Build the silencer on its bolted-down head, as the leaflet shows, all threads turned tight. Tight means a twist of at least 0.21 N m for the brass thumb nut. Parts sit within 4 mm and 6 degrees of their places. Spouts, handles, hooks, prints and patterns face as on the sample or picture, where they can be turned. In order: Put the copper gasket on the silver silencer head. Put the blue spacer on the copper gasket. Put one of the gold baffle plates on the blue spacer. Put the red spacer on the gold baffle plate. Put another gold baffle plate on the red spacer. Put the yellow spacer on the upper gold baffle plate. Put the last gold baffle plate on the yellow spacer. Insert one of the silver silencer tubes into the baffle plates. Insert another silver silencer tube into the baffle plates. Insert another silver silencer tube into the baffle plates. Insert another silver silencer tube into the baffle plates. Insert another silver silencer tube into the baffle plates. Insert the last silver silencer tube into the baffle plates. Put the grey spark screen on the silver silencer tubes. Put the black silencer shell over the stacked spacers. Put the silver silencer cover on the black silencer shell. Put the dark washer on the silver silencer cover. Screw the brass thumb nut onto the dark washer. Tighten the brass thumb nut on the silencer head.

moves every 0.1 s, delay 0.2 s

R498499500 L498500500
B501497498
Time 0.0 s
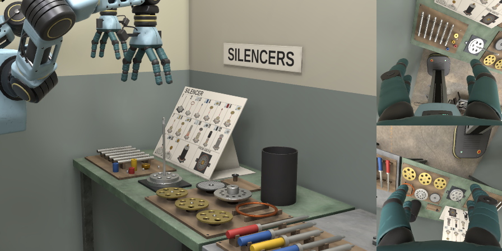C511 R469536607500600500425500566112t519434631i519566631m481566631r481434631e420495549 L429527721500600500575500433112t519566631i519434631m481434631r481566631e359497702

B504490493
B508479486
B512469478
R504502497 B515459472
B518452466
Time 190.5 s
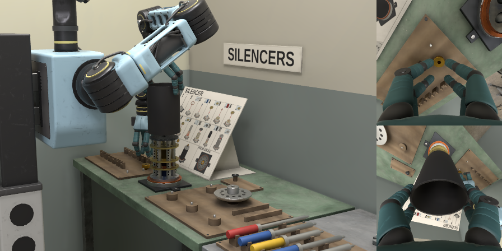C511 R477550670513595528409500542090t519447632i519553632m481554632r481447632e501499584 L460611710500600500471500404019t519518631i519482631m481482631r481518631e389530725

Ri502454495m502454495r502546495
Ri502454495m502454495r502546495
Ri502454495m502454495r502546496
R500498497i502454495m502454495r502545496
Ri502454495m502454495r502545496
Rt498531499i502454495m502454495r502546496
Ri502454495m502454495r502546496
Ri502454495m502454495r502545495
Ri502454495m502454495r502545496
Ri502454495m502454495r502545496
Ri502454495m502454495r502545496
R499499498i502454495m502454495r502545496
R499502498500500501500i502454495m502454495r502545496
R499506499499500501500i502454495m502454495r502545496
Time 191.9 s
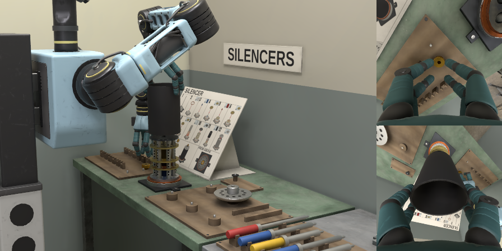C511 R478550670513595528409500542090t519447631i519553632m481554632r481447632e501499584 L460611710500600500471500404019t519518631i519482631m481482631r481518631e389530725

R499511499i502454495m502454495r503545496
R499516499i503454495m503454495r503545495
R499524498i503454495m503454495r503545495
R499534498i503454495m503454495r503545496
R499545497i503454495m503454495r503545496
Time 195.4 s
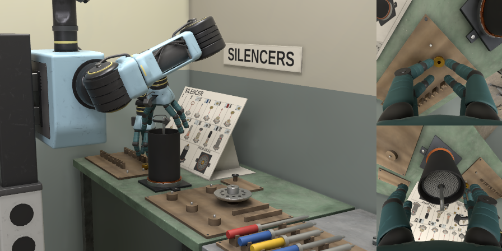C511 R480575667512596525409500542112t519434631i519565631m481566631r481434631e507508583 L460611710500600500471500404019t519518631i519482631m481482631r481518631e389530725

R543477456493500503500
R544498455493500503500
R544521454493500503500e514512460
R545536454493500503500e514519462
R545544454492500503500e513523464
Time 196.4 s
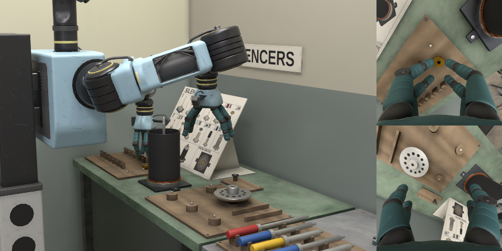C511 R517584631502600507409499542112t519434631i519565631m481566631r481434631e518518551 L460611710500600500471500404019t519518631i519482631m481482631r481518631e389530725

R530544468495500502500
R520539478
R510528488498500500500
R504517495
hold
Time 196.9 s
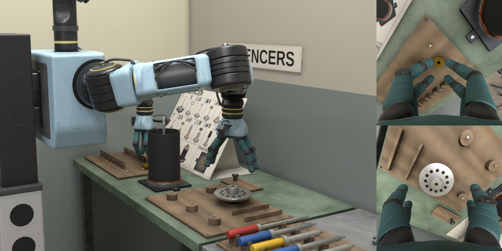C511 R529601619499600501409499542112t519434631i519565631m481566631r481434631e519526545 L460611710500600500471500404019t519518631i519482631m481482631r481518631e389530725

R499503499
hold
hold
hold
hold
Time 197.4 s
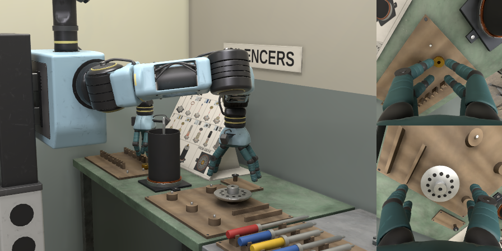C511 R529604618500600500409500542112t519434631i519565631m481566631r481434631e519527545 L460611710500600500471500404019t519518631i519482631m481482631r481518631e389530725

hold
R499499500
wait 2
R499503500
R499507500
R498519500
R498529500
R498534499e502510509
R498533499e502512510
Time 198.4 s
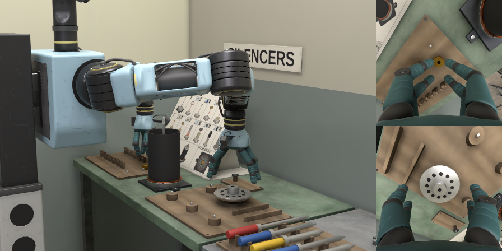C511 R529607619500600500409500542112t519434631i519565631m481566631r481434631e519529546 L460611710500600500471500404019t519518631i519482631m481482631r481518631e389530725

R499524499
R499515499
hold
hold
hold
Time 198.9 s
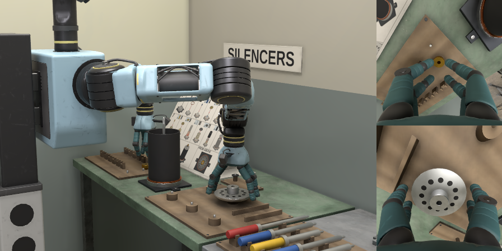C511 R529618619500600500409500542112t519434631i519565631m481566631r481434631e520532549 L460611710500600500471500404019t519518631i519482631m481482631r481518631e389530725

hold
R499500499t500512500i500489500m500488500r500511500
hold
R499501499t500511499i500489499m500490499r500511499
Rt500501500i500494500m500494500r500506500
Rt500505501i500492502m500492502r500508502
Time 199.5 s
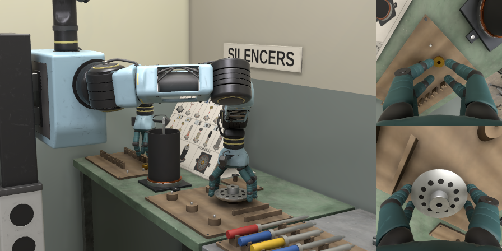C511 R529619619500600500409500542097t519444631i519557631m481557631r481443631e520533549 L460611710500600500471500404019t519518631i519482631m481482631r481518631e389530725

Rt500513503i500480504m500480504r500519504
Rt500520502i500472503m500471503r500528503
Rr500528502
Rt499518502
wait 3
R500497499
R499493500
R498482501
R496469503
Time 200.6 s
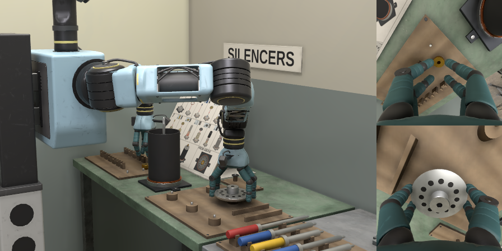C511 R529618619500600500409500542094t519445632i519555632m481556632r481445632e520532549 L460611710500600500471500404019t519518631i519482631m481482631r481518631e389530725

R490455508
R485443515
R479435521
R476432524e496471516
R473432526e494469520
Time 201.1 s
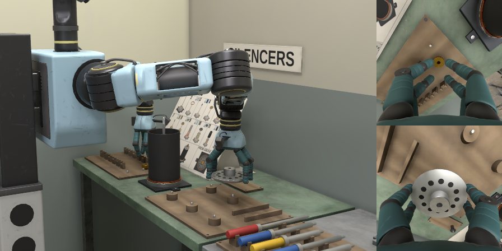C511 R525601623500600501409500542094t519445632i519555632m481556632r481445632e519525549 L460611710500600500471500404019t519518631i519482631m481482631r481518631e389530725

R470434528
R465443534
R459454540
R453465546
R449472550
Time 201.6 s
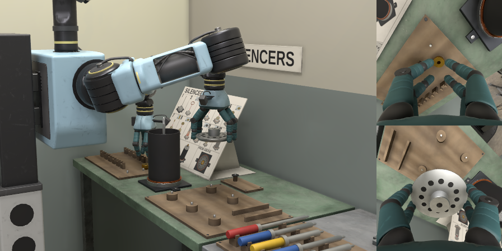C511 R510575638500600500409500542094t519445632i519555632m481556632r481445632e516514559 L460611710500600500471500404019t519518631i519482631m481482631r481518631e389530725

R447476551
R447479551
R449483550
R452488547
R459497540
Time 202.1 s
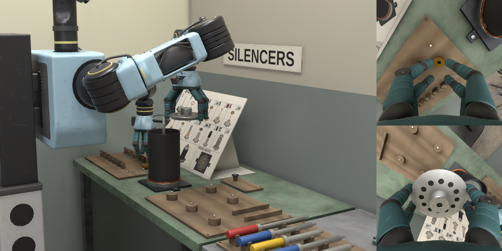C511 R491566657500600499409500542094t519445632i519555632m481556632r481445632e508509582 L460611710500600500471500404019t519518631i519482631m481482631r481518631e389530725

R466504532
R477507521
R486505512
R494502505
hold
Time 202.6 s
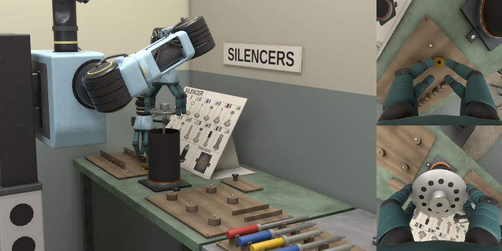C511 R478567670500600499409500542094t519446632i519555632m481556632r481445632e499510596 L460611710500600500471500404019t519518631i519482631m481482631r481518631e389530725

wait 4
R500499498
R500499497
hold
hold
hold
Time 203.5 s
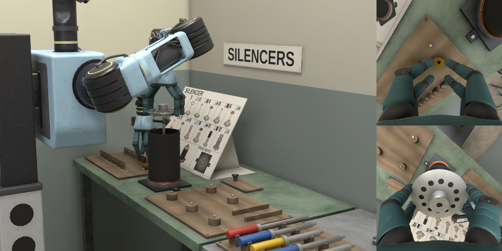C511 R478568670500600500409500542094t519446632i519555632m481556632r481445632e499510596 L460611710500600500471500404019t519518631i519482631m481482631r481518631e389530725

hold
R500500499
R500501499
R500504498
R499508498
R499514498
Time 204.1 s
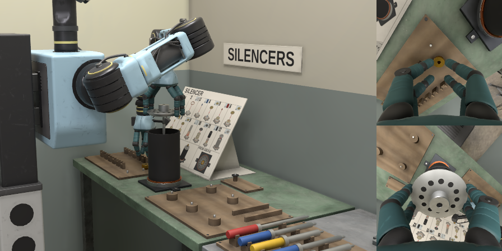C511 R478568670500600500409500542094t519446632i519555632m481556632r481445632e499510596 L460611710500600500471500404019t519518631i519482631m481482631r481518631e389530725

R499520498
R500525498i501473502m501472502r501526502
R500529499i501473502m501472502r501526502
R500526498i501472502m501472502r501526502
R500520499i501472502m501471502r501526502
